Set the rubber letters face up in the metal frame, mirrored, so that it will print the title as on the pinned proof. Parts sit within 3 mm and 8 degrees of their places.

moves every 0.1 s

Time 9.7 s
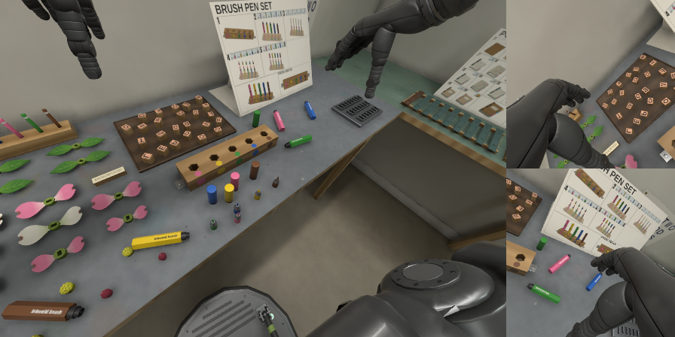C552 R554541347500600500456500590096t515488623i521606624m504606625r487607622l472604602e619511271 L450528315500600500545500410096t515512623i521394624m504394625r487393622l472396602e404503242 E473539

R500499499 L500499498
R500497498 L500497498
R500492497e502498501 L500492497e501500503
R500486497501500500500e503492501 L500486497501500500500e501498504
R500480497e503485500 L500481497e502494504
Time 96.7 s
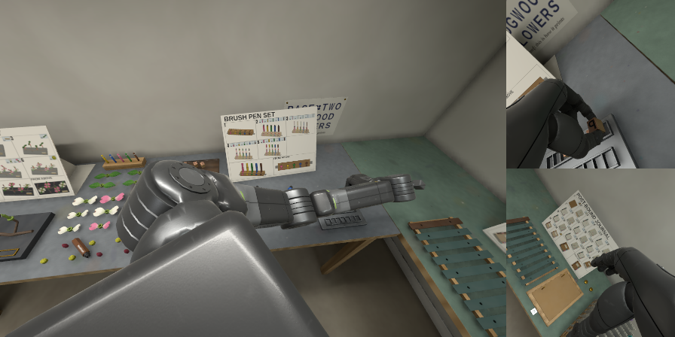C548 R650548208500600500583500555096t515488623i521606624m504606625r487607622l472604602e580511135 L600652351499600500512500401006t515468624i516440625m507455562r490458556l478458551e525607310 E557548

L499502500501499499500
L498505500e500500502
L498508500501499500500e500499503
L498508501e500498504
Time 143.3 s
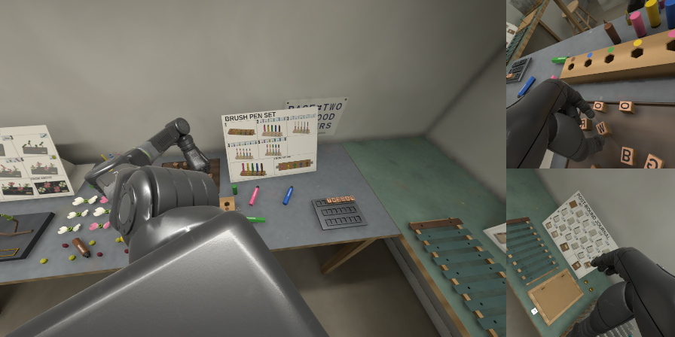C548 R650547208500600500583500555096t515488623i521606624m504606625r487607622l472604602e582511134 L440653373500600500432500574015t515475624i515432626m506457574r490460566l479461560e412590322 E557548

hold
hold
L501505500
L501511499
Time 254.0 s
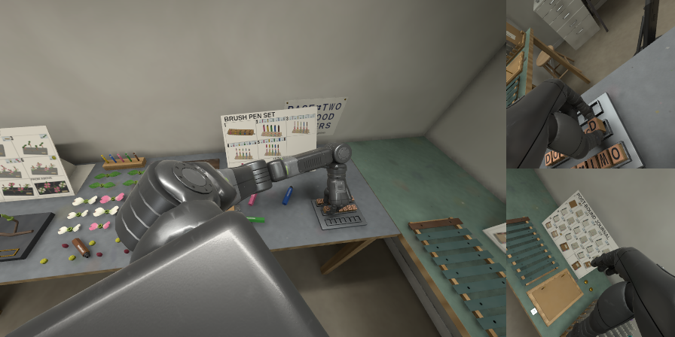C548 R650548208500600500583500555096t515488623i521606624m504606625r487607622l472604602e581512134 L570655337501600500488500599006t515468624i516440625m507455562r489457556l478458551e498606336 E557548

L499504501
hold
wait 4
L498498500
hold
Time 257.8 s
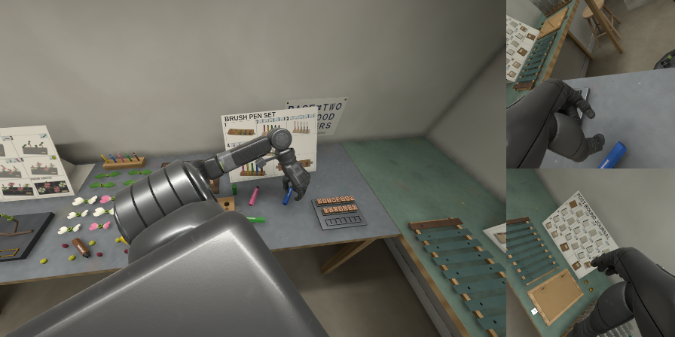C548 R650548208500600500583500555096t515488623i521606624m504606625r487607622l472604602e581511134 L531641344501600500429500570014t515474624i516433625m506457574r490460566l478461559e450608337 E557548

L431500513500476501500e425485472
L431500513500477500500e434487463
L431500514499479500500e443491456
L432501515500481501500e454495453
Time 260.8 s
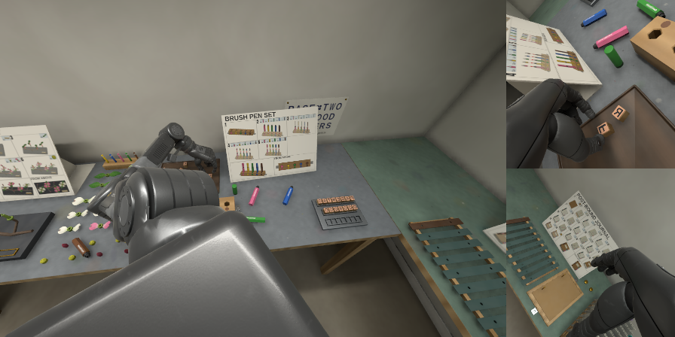C548 R650547208500600500583500555096t515488623i521606624m504606625r487607622l472604602e581511134 L448653383500600500400500497014t515474624i516433625m506457574r490460566l479460559e413600311 E557548

L501511499500501500500t500497500i500503500m500500499
L501516499t501490498i501510498m500500498r500500498l500500499
L501515500t500499500i500501500m500499500r501500500l500500501
L501513500t499502501i499497501r500500501
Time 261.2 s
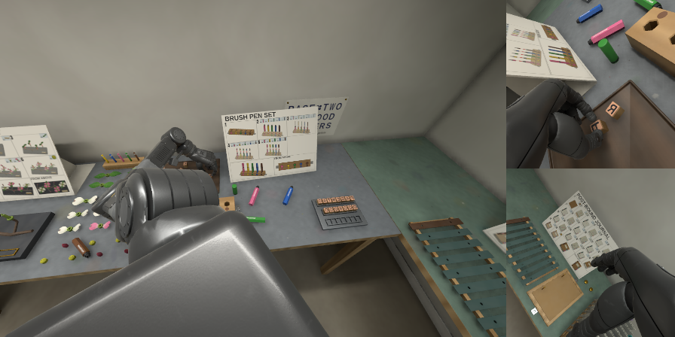C548 R650547208500600500583500555096t515488623i521606624m504606625r487607622l472604602e582511134 L448658382500600500400500498005t516468623i516439624m507457573r490460565l479460559e414602311 E557548

L501509500i499495501m500500501
hold
L501501500
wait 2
Lt500494500i500504500
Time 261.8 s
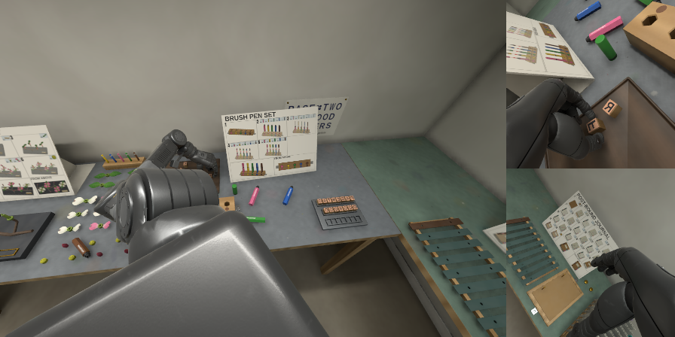C548 R650547208500600500583500555096t515488623i521606624m504606625r487607622l472604602e581511134 L448661383500600500400500498012t515472625i515434625m507457574r490460566l478460560e415602311 E557548

hold
Lt500494500i500505500
L501499500500499500500t500495500i500505500
Lt500498499i500501499
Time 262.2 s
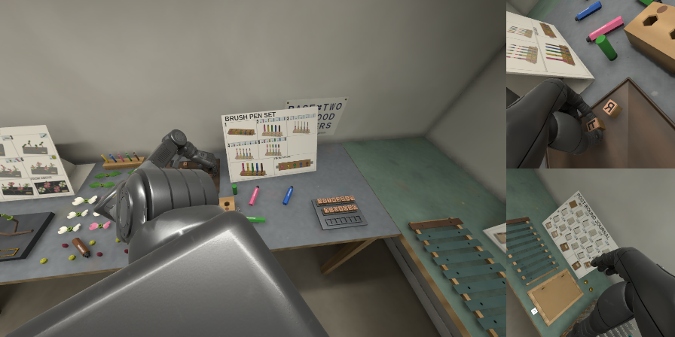C548 R650547208500600500583500555096t515488623i521606624m504606625r487607622l472604602e581511134 L448661383500600500400500497004t515467625i515438626m507457574r490460566l478460560e415602311 E557548

L501498500t501487495i502512495m500500499r500500498l500500498
L501489501t503475489i504524489m500500497r500500497
L502476499500501500500t504468485i506531485l501500497
L507461491m500500497r500500497
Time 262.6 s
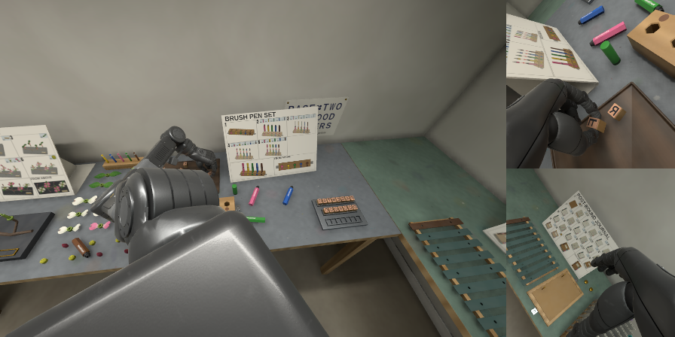C548 R650547208500600500583500555096t515488623i521606624m504606625r487607622l472604602e582511134 L448655382500600500400500498000t509462622i522441625m507457571r490460563l479460557e414601310 E557548

L514454479t510472487m500500497r500500497l501499498
L524460462500499500500t515471487m500500497r500500497l501500498e484495470
L533473449t516470486m500500497r500500497l500500498
L539487441
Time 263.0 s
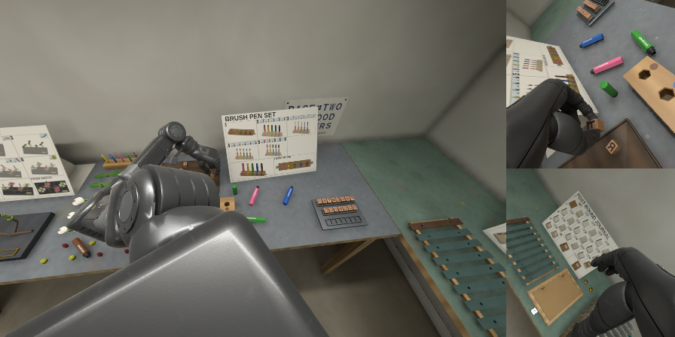C548 R650547208500600500583500555096t515488623i521606624m504606625r487607622l472604602e582511134 L458642367500600501400500497001t514465624i517441625m507457568r490460560l479460555e409600300 E557548

L543495442500499500500i505528486m500500497r500499497l500500498
L550499448
L557499456499498500500t503468484m500500497r500499498l500499498
L563499465
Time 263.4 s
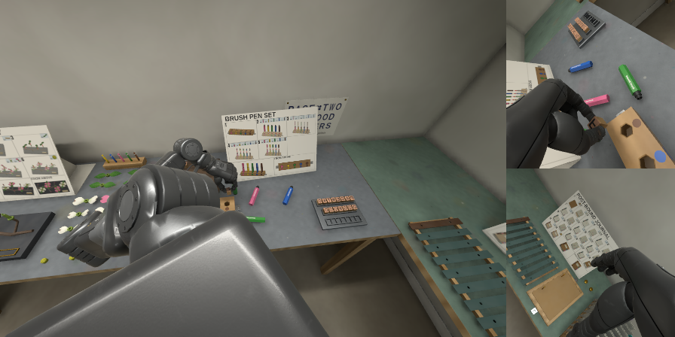C548 R650548208500600500583500555096t515488623i521606624m504606625r487607622l472604602e582511135 L477641348499600500400499495001t520464624i516441625m507456564r490459557l478459552e409604289 E557548

L566500472
L569500477500499499500t500469485m500499499r500499499l500499499
L570500481e531525526
L570499484500499499500e540527530
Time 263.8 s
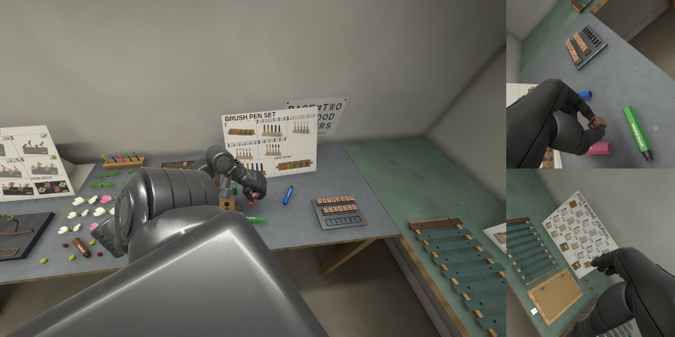C548 R650548208500600500583500555096t515488623i521606624m504606625r487607622l472604602e581511135 L503641339499600500400499494002t520464624i516440625m507456563r490458556l478458551e417611296 E557548

L572499487500499499500t499469485i506529486r500499499e548528533
L572499490e555526533
L571500492500498500500e561524528
L571499494e566521523
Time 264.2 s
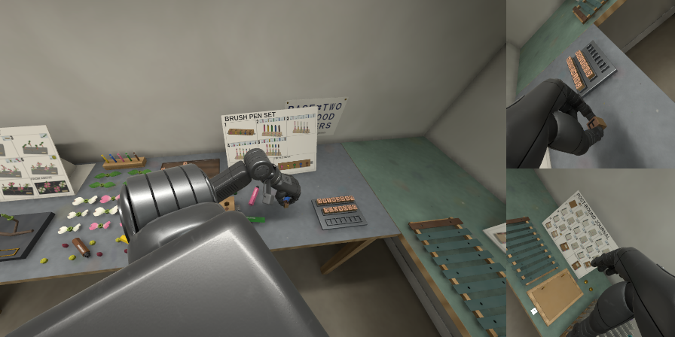C548 R650548208500600500583500555096t515488623i521606624m504606625r487607622l472604602e581512134 L531641335499600501400499492002t518464624i516440625m507455563r490457556l478458551e437621309 E557548

L571499495e569518517
L572500495500499499500
L572500495
L572500495500499499500t501470486i506531485
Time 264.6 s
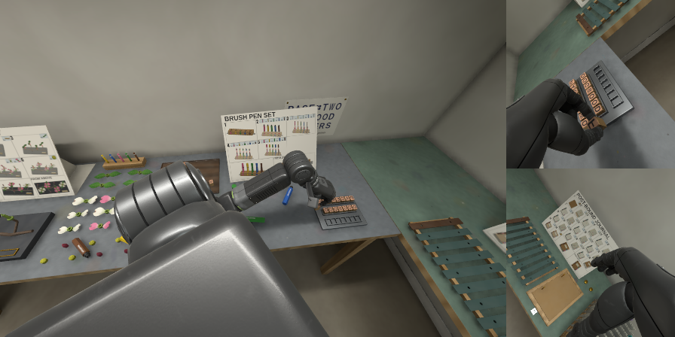C548 R650548208500600500583500555096t515488623i521606624m504606625r487607622l472604602e581511134 L555641333499600500400499491002t517464624i516440625m507455563r490457556l478458551e464626315 E557548

L571500495500499499500
L571501495500498499500
L570504495
L566512495e551485503
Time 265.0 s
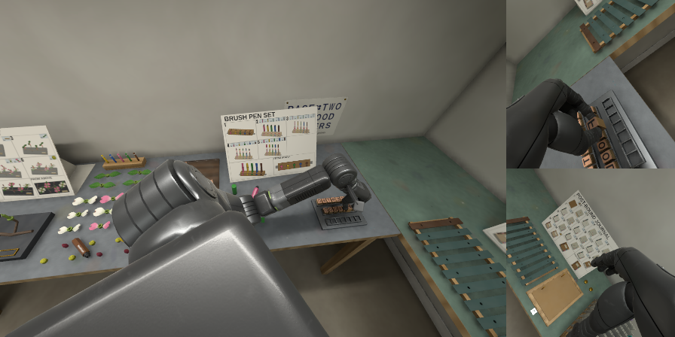C548 R650548208500600500583500555096t515488623i521606624m504606625r487607622l472604602e581511134 L586642331499600501401499489001t515464624i516440625m507455563r490457556l478458551e490624315 E557548

L557520496501499499500e538482511
L538525499e522487509
L519525500500499499500
L506518500
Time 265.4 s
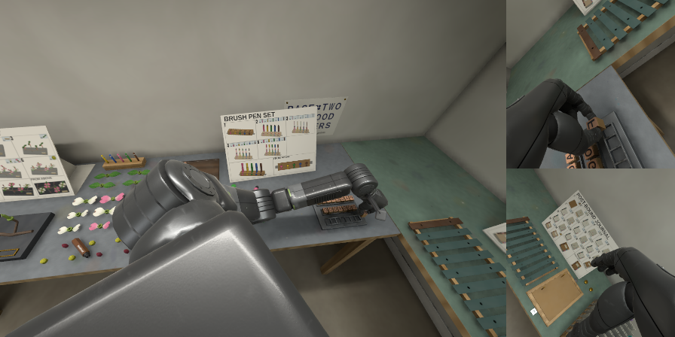C548 R650548208500600500583500555096t515488623i521606624m504606625r487607622l472604602e580511134 L600650330499600502401499488001t515464624i516440625m507455563r490457556l478458551e501619318 E557548

hold
hold
hold
hold
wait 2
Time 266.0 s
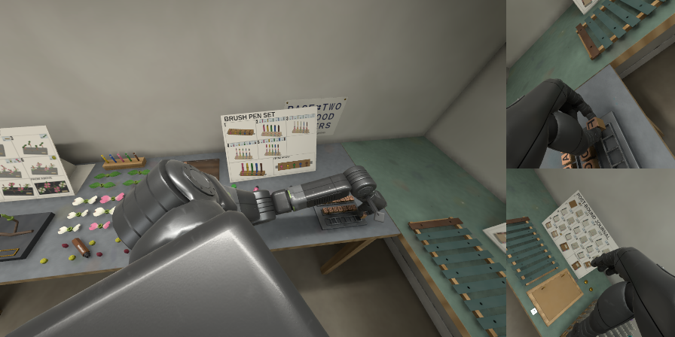C548 R650548208500600500583500555096t515488623i521606624m504606625r487607622l472604602e580511135 L600652330500600501401500488001t514464624i516440625m507455563r490457556l478458551e501619317 E557548

L497499501
hold
hold
hold
L498499500502499498500
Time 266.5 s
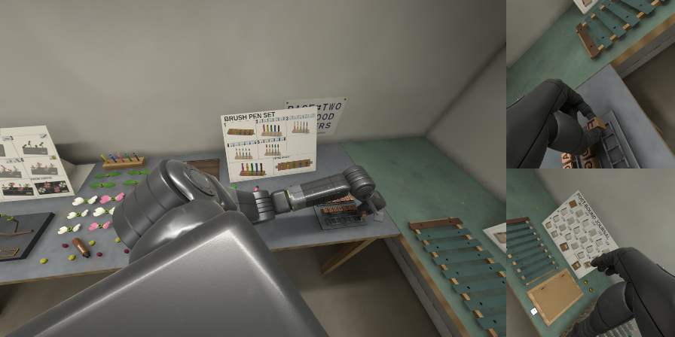C548 R650548208500600500583500555096t515488623i521606624m504606625r487607622l472604602e580511135 L600652330500600501401500488001t514464624i516440625m507455563r490457556l478458551e500620317 E557548

L497500499503498497500
L496500498504498496500
L496501499505498496500
L497506499
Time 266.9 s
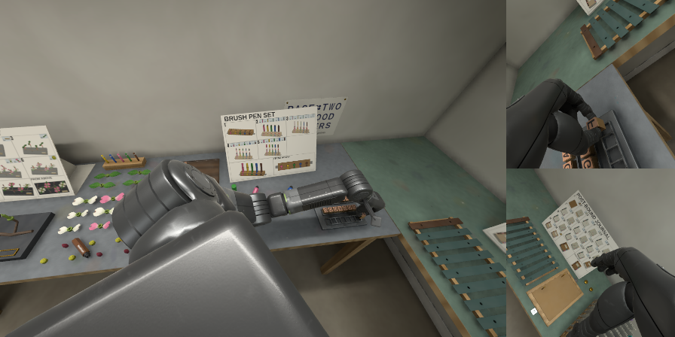C548 R650548208500600500583500555096t515488623i521606624m504606625r487607622l472604602e580511135 L599652330504600505401504486001t514464624i516440625m507455563r490457556l478458551e497622316 E557548

L498511500
L499509500
hold
L499500500
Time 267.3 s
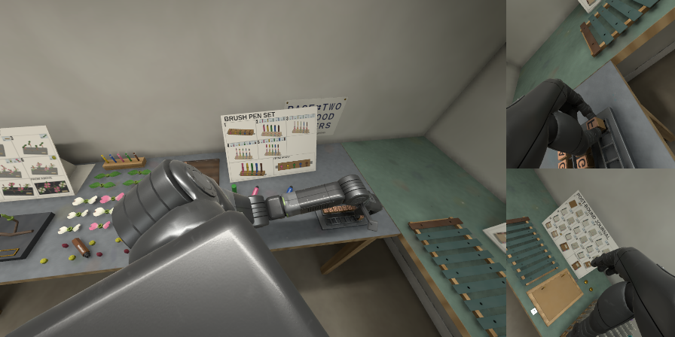C548 R650548208500600500583500555096t515488623i521606624m504606625r487607622l472604602e580511135 L599656330505600508401506485001t514464624i516440625m507455563r490457556l478458551e496623315 E557548

hold
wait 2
L499501501
L499503501t505471487i506531484
L499505500
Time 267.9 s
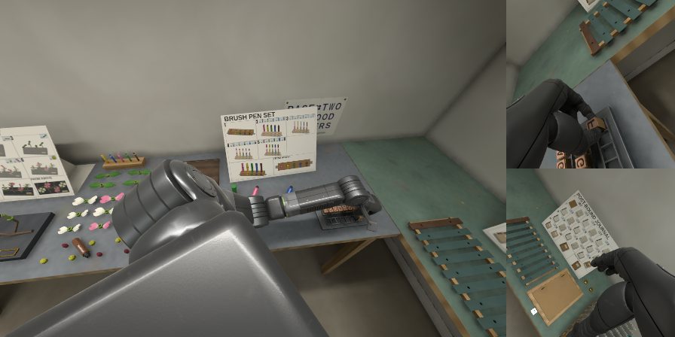C548 R650548208500600500583500555096t515488623i521606624m504606625r487607622l472604602e580511135 L599656330505600508401506485002t514464624i516440625m507455563r490457556l478458551e496623315 E557548

L499505500
L499506500
L499506500500499500500
hold
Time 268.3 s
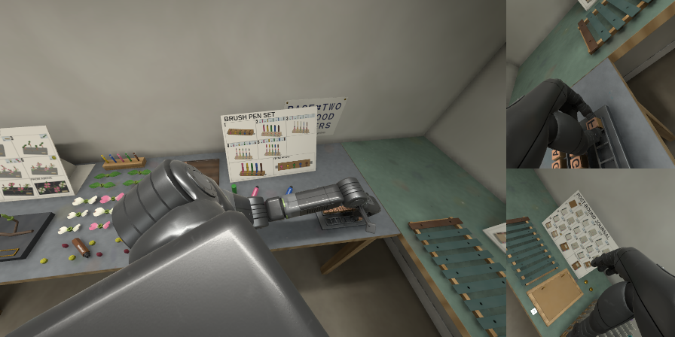C548 R650548208500600500583500555096t515488623i521606624m504606625r487607622l472604602e580511135 L599659330505600508401506485002t514464624i516440625m507455563r490457556l478458551e496623314 E557548

hold
Lt505472487i506529485
Lt502486495i502515494
Lt500501500i500500501
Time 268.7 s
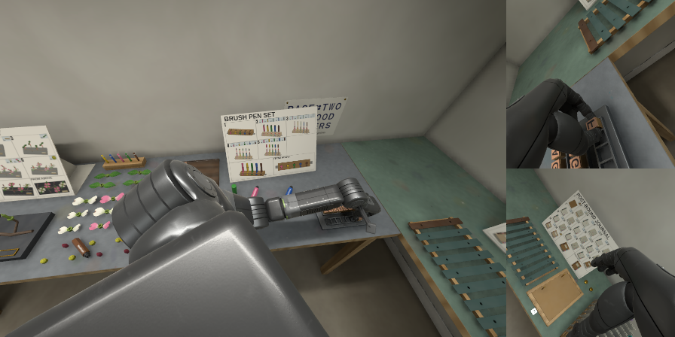C548 R650548208500600500583500555096t515488623i521606624m504606625r487607622l472604602e580511135 L599659330505600508401506484002t514464624i515439625m507455563r490457556l478458551e496623314 E557548

Li500499500
L499500501500499500500t500502500i500499500
Lt500502500i500499499e499499503
L499499501t500503500i500498500
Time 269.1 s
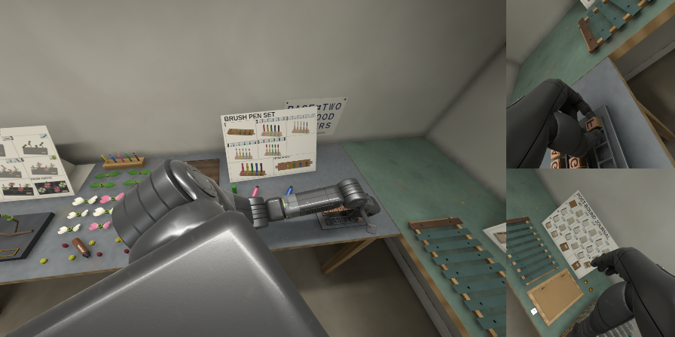C548 R650548208500600500583500555096t515488623i521606624m504606625r487607622l472604602e580511135 L599659330505600508402506484006t514467624i515436625m507455563r490457556l478458551e496623314 E557548

L499498501500499500500t501508500i500494500m500502503r500502503l500500502
L499495501t501507500i500493500m500501507r500502506l501502505
L499486500i500496500m499499507r500501505l500501503
L496475501500498500500i500501500m499500506r500500503l501502505
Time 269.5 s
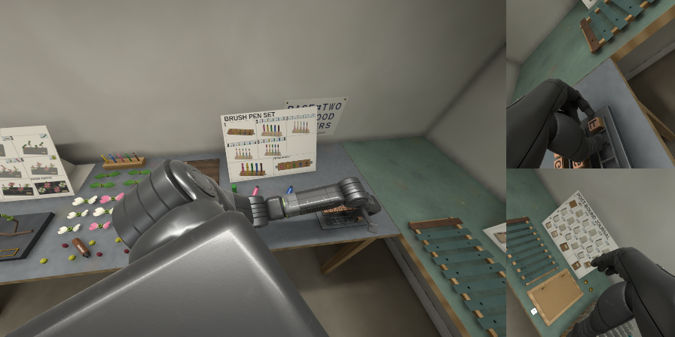C548 R650548208500600500583500555096t515488623i521606624m504606625r487607622l472604602e580511135 L599656330505600508402506483016t515474624i515430625m506456570r490459561l478460555e496623315 E557548

L483463506500492500500m500500505r500500502
L467459512501485500500r500500502e483502507
L449466517501480501500r500500502l500500502
L438479521501478501500r500500502
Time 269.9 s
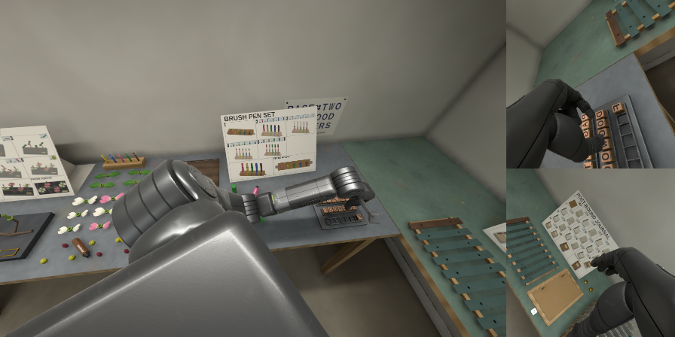C548 R650548208500600500583500555096t515488623i521606624m504606625r487607622l472604602e580511135 L585642334503599510407506464015t515474624i515432625m507457574r490459564l479461559e490623317 E557548

L431491523500478502500r500500502
L429497524501478502500
L429500524501478502500r500501501
L429500525501477502500
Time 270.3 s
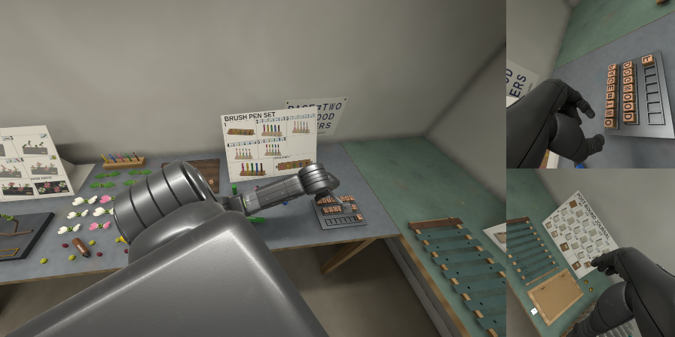C548 R650548208500600500583500555096t515488623i521606624m504606625r487607622l472604602e581511134 L559641343499599511422506438015t515474624i515432625m507457574r490460565l478461560e471626316 E557548

L430500524500478502500
L429500524500478502500
L429501522500478502500
L428501521500478502500
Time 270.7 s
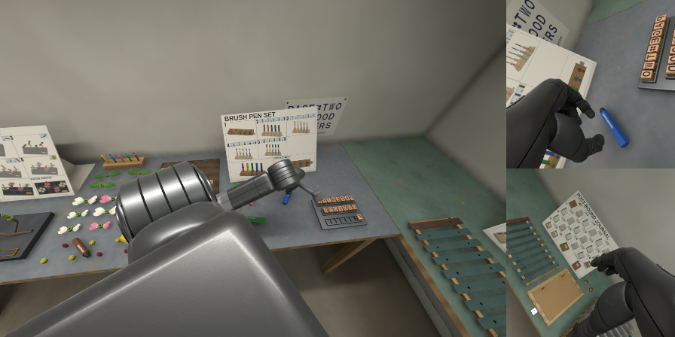C548 R650548208500600500583500555096t515488623i521606624m504606625r487607622l472604602e581511134 L531641352494599509443504418015t515474624i515432625m507457574r490460566l478461560e452626311 E557548

L428501519500478503500
L427500517500478503500
L428500515500478502500
L427500514500478502500
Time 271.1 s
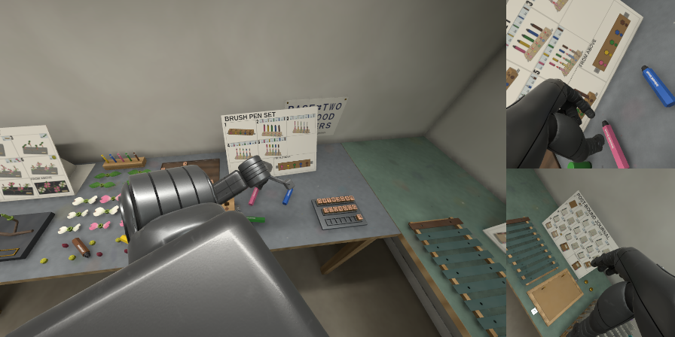C548 R650548208500600500583500555096t515488623i521606624m504606625r487607622l472604602e581511134 L507641357490599507465503406015t515474624i515432625m507457574r490460566l478461560e435622303 E557548

L427501513500478502500
L427501511500477503500
L427501509499477503500e473487469
L427501507499478502500
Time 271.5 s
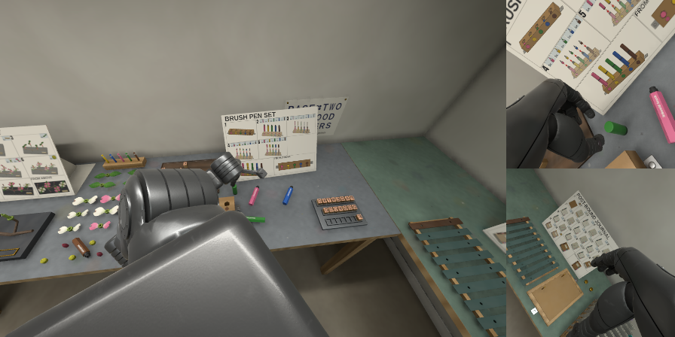C548 R650547208500600500583500555096t515488623i521606624m504606625r487607622l472604602e581511135 L475641361486599503498502400015t515474624i515432625m507457574r490460566l478461560e423618290 E557548

L426501506499478502500
L426501504499478502500
L426500502499478502500e487488472
L426500501499478502500e489488475
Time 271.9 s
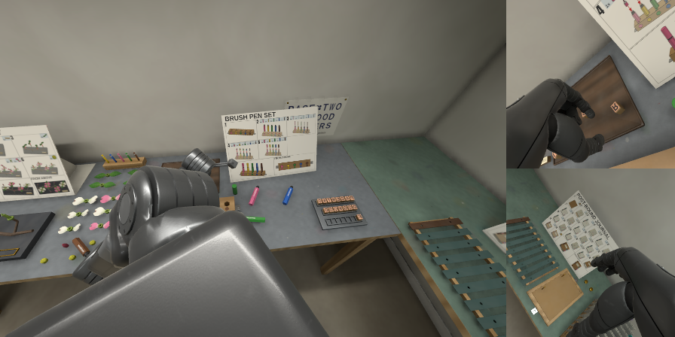C548 R650548208500600500583500555096t515488623i521606624m504606625r487607622l472604602e581511135 L450641362485599498523501403015t515474624i515432625m507457574r490460566l479461560e417613278 E557548

L427500501499478502500e491490480
L428500501499478502500e493492485
L428502501499478502500e494493489
L428505501499478502500e495494493
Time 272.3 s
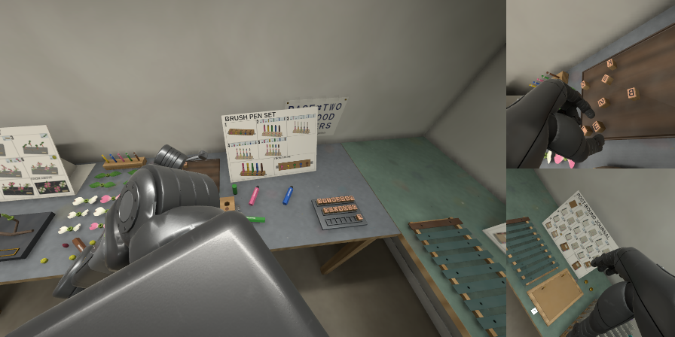C548 R650548208500600500583500555096t515488623i521606624m504606625r487607622l472604602e582511135 L418642361485599491554500416015t515474624i515432625m507457574r490460566l479461560e414609272 E557548

L433513500499479501500
L441522500499480501500
L460528501499484501500
L480527501500489501500
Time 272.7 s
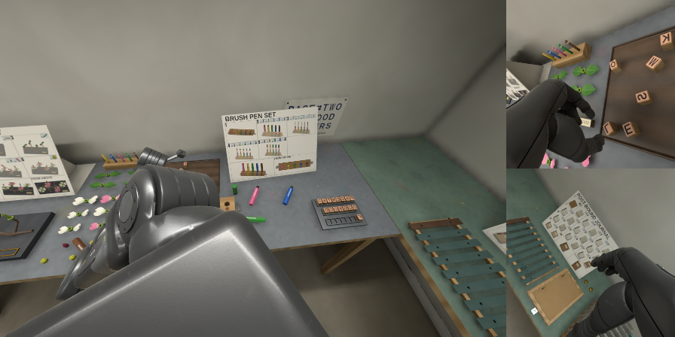C548 R650548208500600500583500555096t515488623i521606624m504606625r487607622l472604602e582511135 L398650361488598486573499431015t515474624i515432625m507457574r490460566l479461560e415610272 E557548

L494518501500494501500
hold
hold
hold
hold
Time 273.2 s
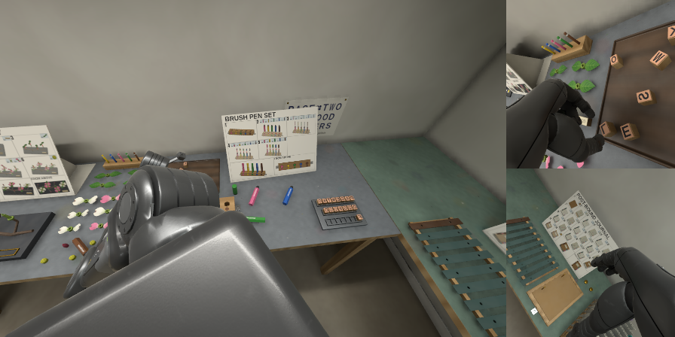C548 R650548208500600500583500555096t515488623i521606624m504606625r487607622l472604602e582511135 L397653361488598486575500434015t515474624i515432625m507457574r490460566l479461560e416612273 E557548

L501500501
L502500501
L503500501
hold
L501500501
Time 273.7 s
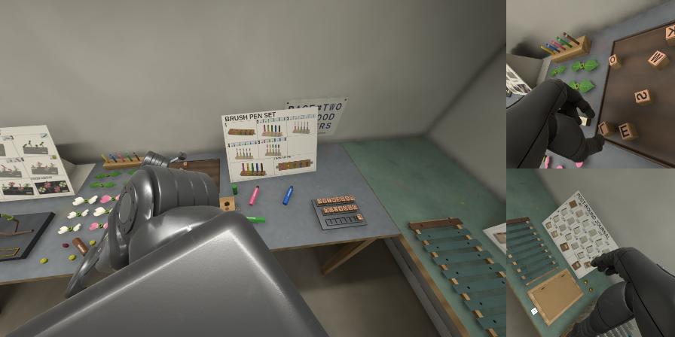C548 R650548208500600500583500555096t515488623i521606624m504606625r487607622l472604602e582511135 L398654361488598486575500434015t515474624i515432625m507457574r490460566l478461560e416612273 E557548

hold
hold
L500505500
L499511499
L499516498
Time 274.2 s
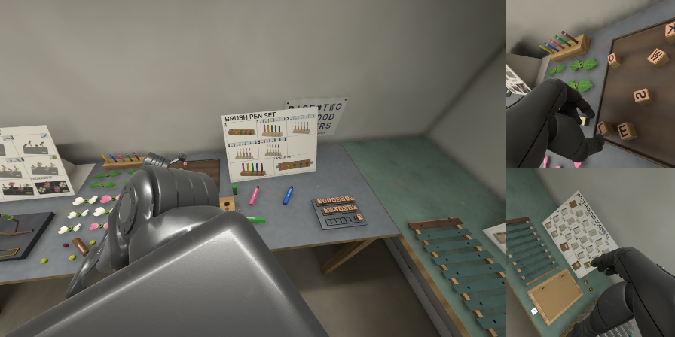C548 R650548208500600500583500555096t515488623i521606624m504606625r487607622l472604602e582511135 L397656361488598486575500434015t515474624i515432625m507457574r490460566l478461560e417612273 E557548

L499516499
L500513500
L501509501
L501504501
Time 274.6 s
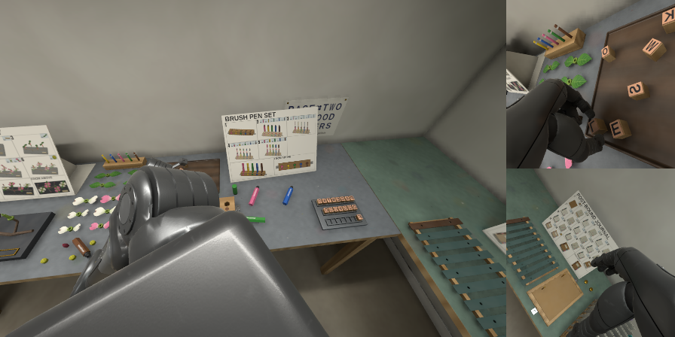C548 R650548208500600500583500555096t515488623i521606624m504606625r487607622l472604602e582511135 L397661361488598486575500434015t515474624i515432625m507457574r490460566l479461560e419614272 E557548

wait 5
L500499500
hold
hold
hold
Lt500497500i500505500
hold
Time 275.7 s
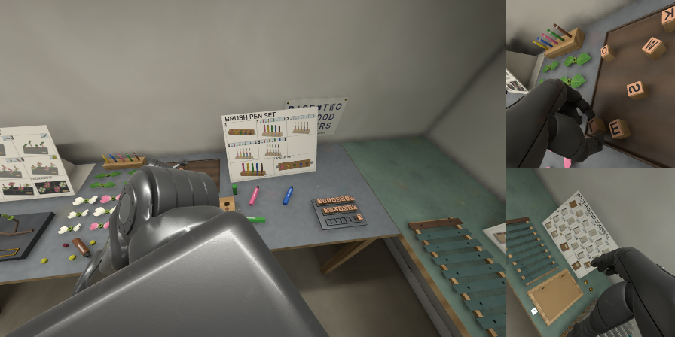C548 R650548208500600500583500555096t515488623i521606624m504606625r487607622l472604602e582511135 L397661360488598486575500434014t515474624i515433625m507457574r490460566l479461560e419614272 E557548

L501499500500501500500t500497501i500505500
Lt500497501i500505500
Lt500496500i500505500
L501498501t500499500i500501500
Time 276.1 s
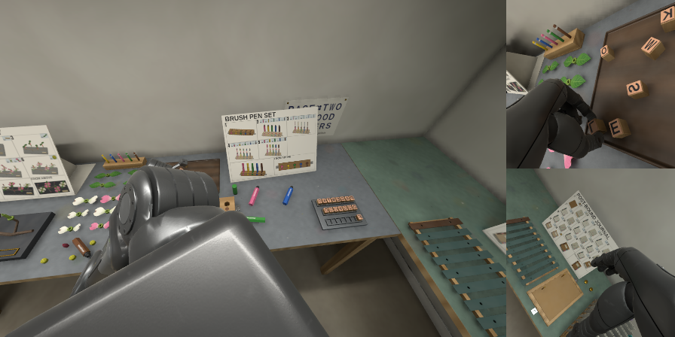C548 R650548208500600500583500555096t515488623i521606624m504606625r487607622l472604602e582511135 L397661360488598486574500433009t515471625i515438626m507457574r490460566l478461560e419613272 E557548

L501489501t501487496i502512496m500500499r500499499l500500499e494495500
L502476501t503475491i505524490m500500497r500500497l501500497
L511461501500503501500t504467485i506532484
L526454501500508500500m500500497r500500497l501499497
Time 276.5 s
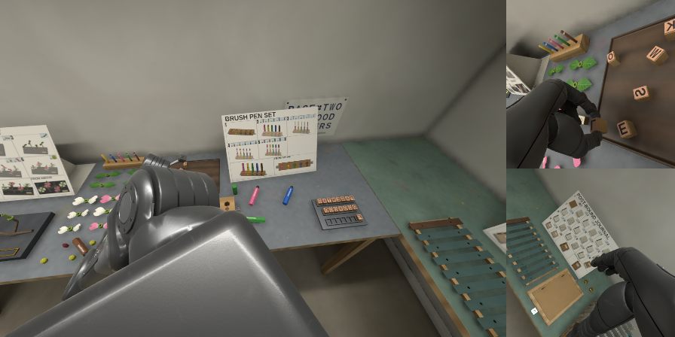C548 R650548208500600500583500555096t515488623i521606624m504606625r487607622l472604602e582511135 L398653360487598486574500433004t512467623i523441626m507456572r491460563l479461557e416611272 E557548

L545460501500512500500t508469487i499532483m500500497r500500497
L560474501499515500500t512469487m500500497l500500498e498499506
L570487502499517500500i505532483m500500497r500500497l500500498e502503509
L572494502499518500500e504505512
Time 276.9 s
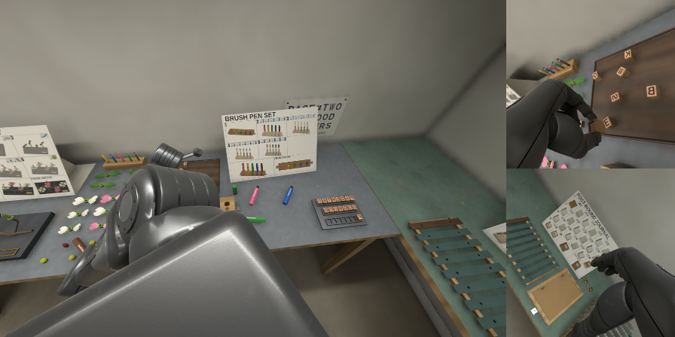C548 R650548208500600500583500555096t515488623i521606624m504606625r487607622l472604602e582511135 L415642361485598488562501422005t512469624i516441625m507456568r491460560l479460555e415610274 E557548

L573499502500520499500t509467485i506531484m500500497r500499497l500499498e506507514
L572500501500522500500
L572500501500524500500t504466485m500500497r499499498l500499498
L573500500499525500500
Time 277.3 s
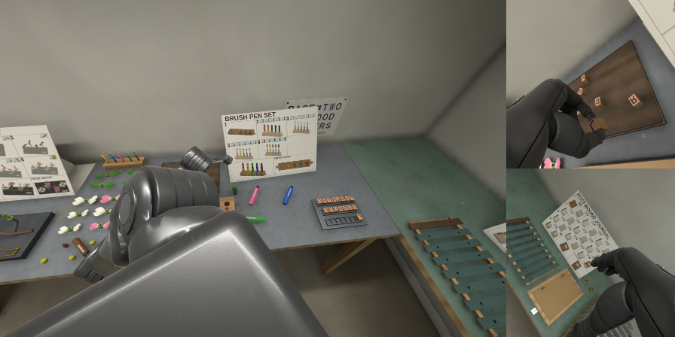C548 R650548208500600500583500555096t515488623i521606624m504606625r487607622l472604602e581511135 L446641361481598494535501406006t519469624i516441625m507456565r490459557l479459552e417613280 E557548

L573500499499527499500e508505528
L572500498499528499500m500499499r500498499l500499499e507503530
L572500496500530499500e508502532
L572500494500532499500
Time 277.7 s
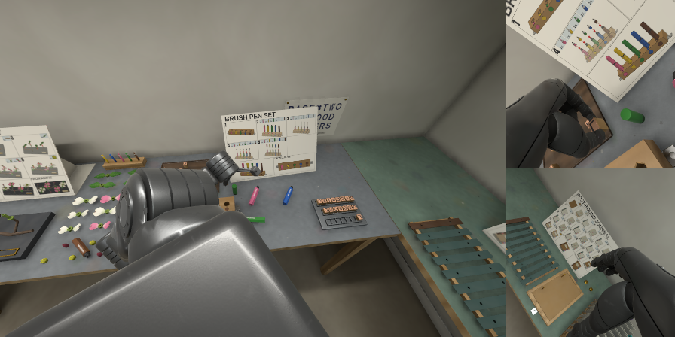C548 R650548208500600500583500555096t515488623i521606624m504606625r487607622l472604602e581511135 L470641361480598499504500400006t518469624i516441625m507456563r490458556l478458551e421615292 E557548

L572500492499534499500t501467485
L571500491499535499500
L570500490499536499500
L568500489500537499500
